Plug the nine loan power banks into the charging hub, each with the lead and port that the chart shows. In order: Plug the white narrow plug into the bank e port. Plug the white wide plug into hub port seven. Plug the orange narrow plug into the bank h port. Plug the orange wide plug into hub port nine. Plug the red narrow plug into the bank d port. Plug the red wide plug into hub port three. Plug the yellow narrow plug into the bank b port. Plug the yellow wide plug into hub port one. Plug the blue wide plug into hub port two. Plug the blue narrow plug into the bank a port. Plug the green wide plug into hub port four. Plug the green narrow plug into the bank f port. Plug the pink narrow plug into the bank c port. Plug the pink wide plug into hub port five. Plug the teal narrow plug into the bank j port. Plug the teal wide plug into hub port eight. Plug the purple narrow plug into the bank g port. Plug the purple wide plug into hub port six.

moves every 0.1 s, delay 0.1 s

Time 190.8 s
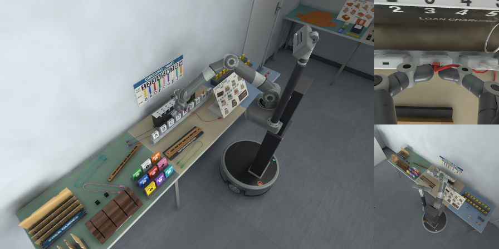C550 R482827561479594525568496573006t500483658i530625657m500513659r470624658e577713574

R501511503i500503497
Ri500502498
hold
hold
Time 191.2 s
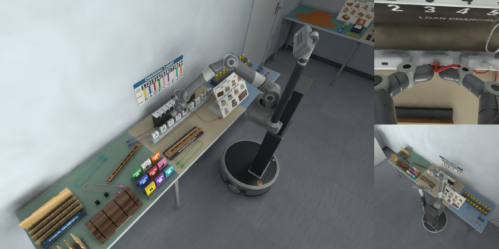C550 R482828561479594525568496573006t500484657i530627654m500513659r470626656e576714574

R501504502t500494501i500497502m500508501r500499501
R501500502t500493501m500509501
R500499502t500492501i500498502m500510501
Rt500495501m500504501
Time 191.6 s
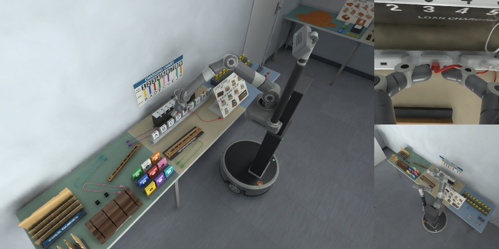C550 R482828562480594526568495573016t500480658i530624657m500519660r470625656e577714575

R500497501t500499500m500499500
R500496501t500501500m500498500
hold
hold
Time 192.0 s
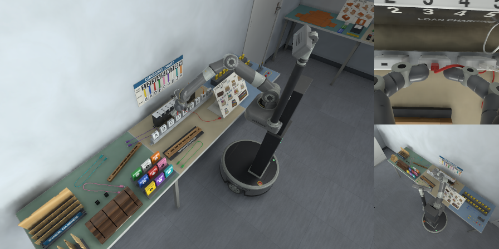C550 R482827562479594526568495573020t500477658i530625657m500520660r470625656e577713575

hold
R506490493t500496500m500505500
R513480486500499500500t500495500
R523472480501496499500m500505500
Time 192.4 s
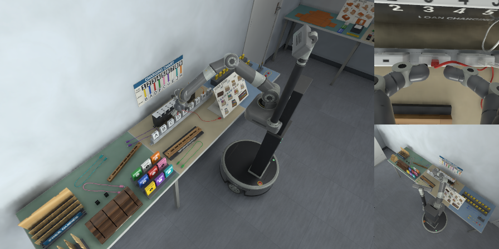C550 R484824560479594526568495573022t500476658i530625657m500522660r470625656e578712574

R532472480503492497500
R541482487507485494500
R547495496510479490500
R548507505510477487500
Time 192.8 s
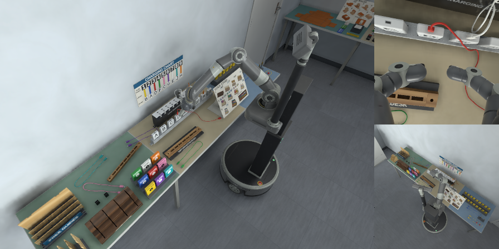C550 R499815553480593529554486583029t500473658i530625657m500525660r470625656e586699572

R546514510509477486500
R544516511508477485500e506498512
R542515510507477484500
R541515510506477484500
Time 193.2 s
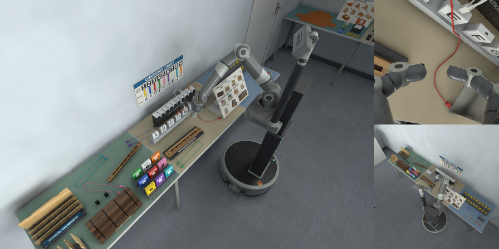C550 R519820557487592536517466593029t500473658i530625657m500525660r470625656e592695575

R541516510505476485500
R541515511505477484500
R540515511504477484500
R540516510503477483500
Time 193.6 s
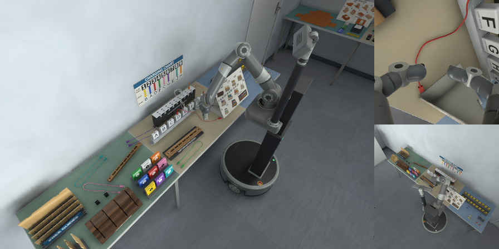C550 R538827561495591540474460588029t500473658i530625657m500525660r470625656e594695579

R543516511503478483500
R545517511502479482500e500508517
R546519511500479481500
R544523512498482481500
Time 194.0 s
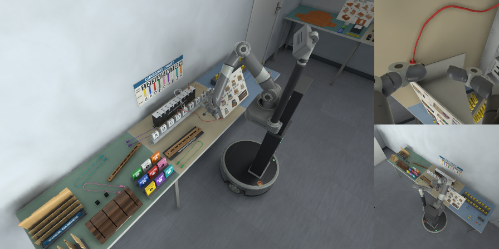C550 R557834566504590543437469571029t500473658i530625657m500525660r470625656e595697585

R541526511496487483500
R528528508496492488500
R513527504497497493500
R504516501498500496500
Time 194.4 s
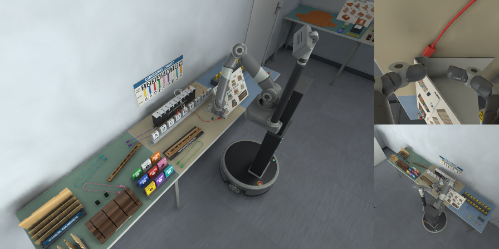C550 R572846570516590540420488559029t500473658i530625657m500525660r470625656e593704594

R500505500
hold
hold
R500505499500499501500m500499500e497506502
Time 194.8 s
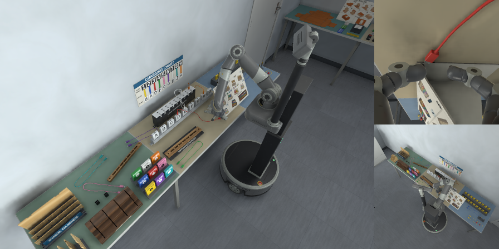C550 R572849570518590539420491559029t500473658i530625657m500525660r470625656e591708596

R501511498500498501500
R500513498500498501500
R500513499499498501500t500501500
R500511500
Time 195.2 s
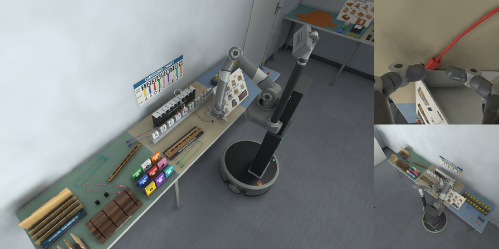C550 R572853569516591539419490557029t500473658i530625657m500524660r470625656e588712596

R500509500
R500506500
R500504500
hold
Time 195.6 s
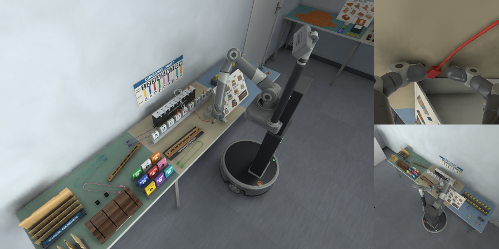C550 R572857569516591539418490557028t500474657i530625657m500524660r470625656e586715597

hold
Rt500503501m500496500
Rt500504501m500495500
Rm500495500
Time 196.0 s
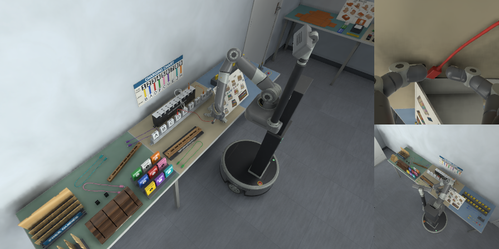C550 R572857569516591538418490557025t500475657i530625657m500523660r470625656e586715597

Rt500503501m500495500
Rt500503501m500495500
Rm500495500
Rt500503501m500495500
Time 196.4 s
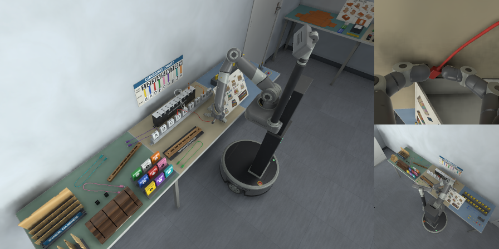C550 R572857569516591538418490557015t500479658i530625657m500517660r470625656e586715597

Rt500503500m500495500
Rt500499500m500498499
Rt500503498i500498502m500492495r500497503
Rt500508495i500494505m500485490r500495505
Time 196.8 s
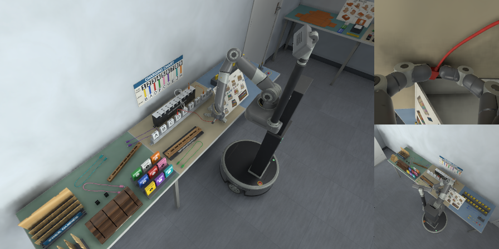C550 R572857569516591538418490557010t500480657i530625657m500514661r470625657e586715597

Rt500512493i500493506m500480487r500493506
Ri500492506m500481488r500492506
Rt500514493i500492506m500480488r500492506
Ri500492506r500492506
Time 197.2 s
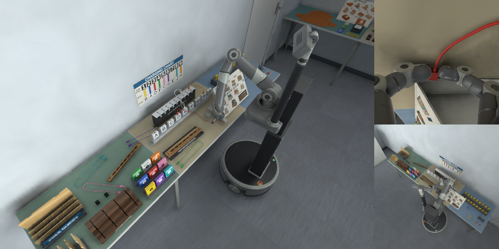C550 R572857569516591538418490557009t500480657i530617663m500513659r470616664e586715597

Ri500492506r500492505
Ri500492505r500492505
R501499500i500492505r500492505
R500488500501499500500i500492505r500492505
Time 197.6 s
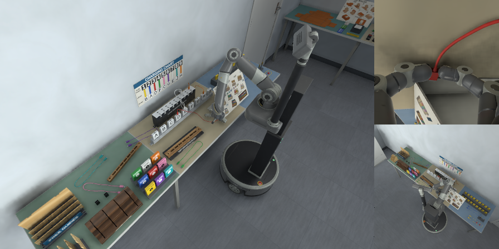C550 R572857569515591539418489557009t500481658i530614666m500513660r470607670e586715596

R499474499504497501500i500492505m500480488r500492505e509479490
R493459497510494506500t500512492i500492505m500482489r500493504e510467473
R489450495516492510500t500513492i500492505m500481489e509459456
R484445493518494514500t500514491i500492504m500480488r500498501e512458449
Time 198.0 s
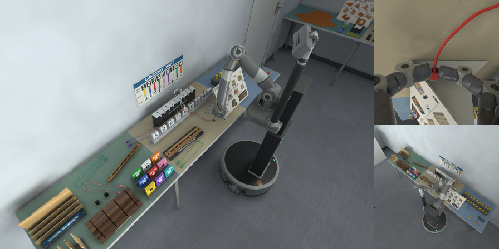C550 R570843569507587548416479550008t500481658i530604672m500512660r470599675e590706591

R481444494517499518500e518461451
R480443495514504521500e524464456
R479444495511507523500i500496501r500499500e527468461
R475446493508507525500e527473467
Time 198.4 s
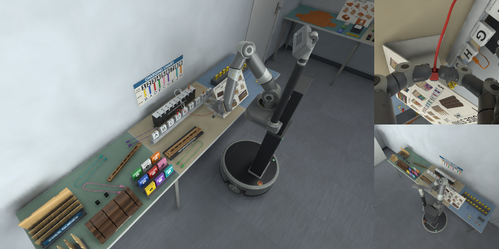C550 R561818567484573567427446542008t500481658i530597675m500512660r470597676e598688571

R470450492506506527500e524480474
R460460491503506527500r500498500e511491481
R451471490500505525500e496501487
R443482489498507524500e480510491
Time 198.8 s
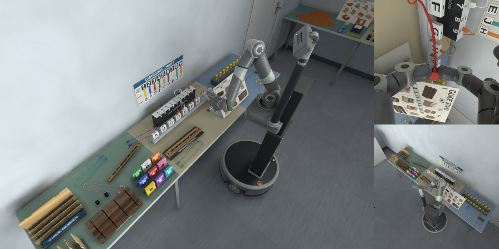C550 R546799563465558573459420544008t500481658i530594676m500512660r470595676e608679559

R441490488496510524500e470519491
R441495487496511523500e467524489
R440496487496510523500e467526487
R440496487496509524500e468527485
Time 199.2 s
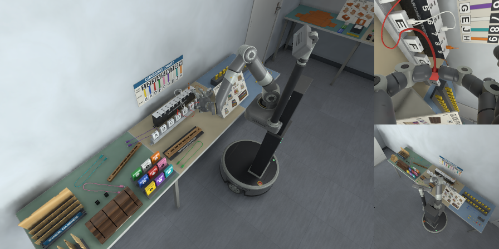C550 R520794558459549577495415552008t500481658i530594676m500512660r470594676e597686555

R440496487497508524500e469529483
R440496487497507523500e471531482
R440496487497505523500e473532481
R440496487498504521500e474535482
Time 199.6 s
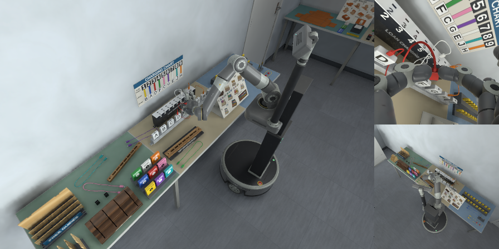C550 R494792553454538580531422555008t500481658i530594676m500512660r470594676e583699548

R441496487499502517500e475537484
R443497488499500510500m500481489
R446498492499499505500
R454506509495499506500
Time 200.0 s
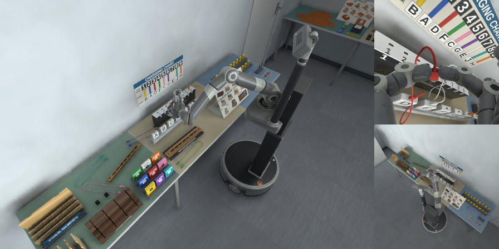C550 R468790547451530582548431554008t500481658i530594676m500512660r470594676e572716540

R461515527490498510500
R465519538485498514500
R469520540483498516500
R483522541482498516500e501497537
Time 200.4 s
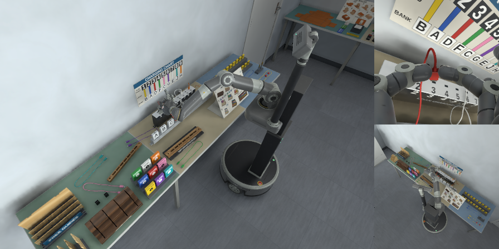C550 R451796559447535577558450564008t500481658i530594676m500512660r470594676e566726544

R499524543483498516500e508486541
R515524541485498514500e511481538
R523524534487498510500
R520524523492499506500
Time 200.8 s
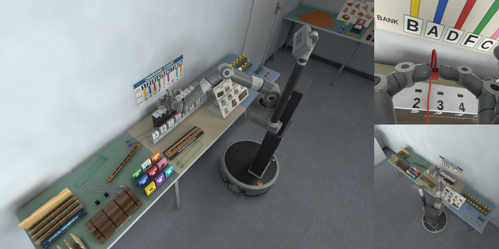C550 R452807576437539567565479573008t500481658i530594676m500512660r470594676e568723559

R513523514
R505516505
Rt500511493i500499501m500485492r500499501
Rt500507495i500498501m500491496r500497502
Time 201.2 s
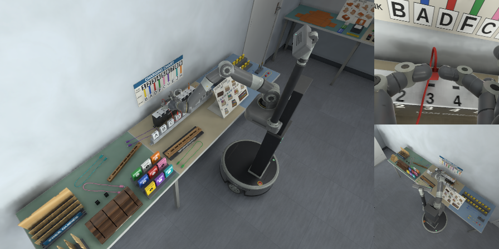C550 R456814581435540565565485574008t500481658i530594676m500512660r470594676e570722565

Ri500499501m500492496r500498501
Rr500499500
Rt500506496i500501500r500501499
hold
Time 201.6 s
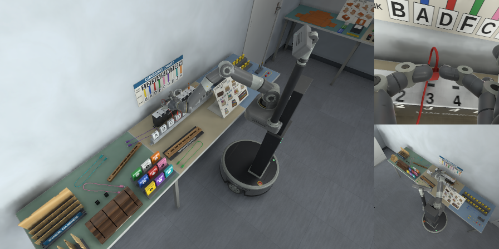C550 R456814581435540565565485574008t500482657i530593677m500513662r470592677e570722565

R501500500499503501500t500505497m500490494r500502500
R502502500498508502500
R502503500498511502500
R502503500498511502500
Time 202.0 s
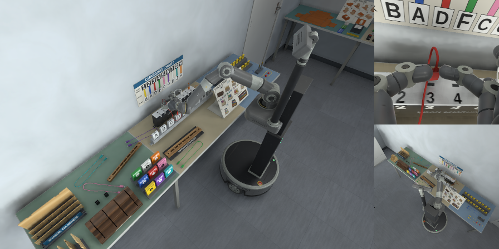C550 R457815581440540569571488569008t500482657i530594677m500513662r470595677e569723563

R501503500498508502500t500506497m500489493
R501506500499504501500t500505498m500490494
R500505501
R499503500
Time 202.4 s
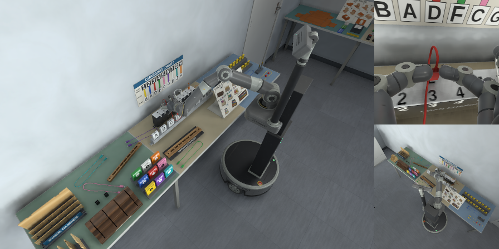C550 R458817581446541574578491562008t500482657i530594677m500513662r470595677e567727560

R498501498t500505497
R495501495t500507497m500488494
hold
R501501500
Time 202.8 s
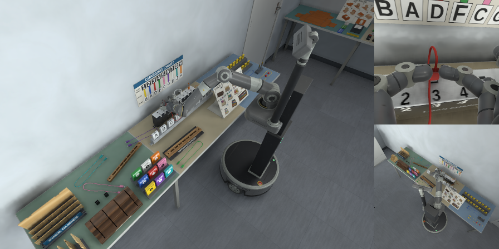C550 R456817580446540574578491562008t500482657i530594677m500513661r470594677e566729559

R503501503t500508496m500486492
R502501503t500507497m500487493r500499500
R501502501t500506497m500488493
R501503500t500507496m500487492
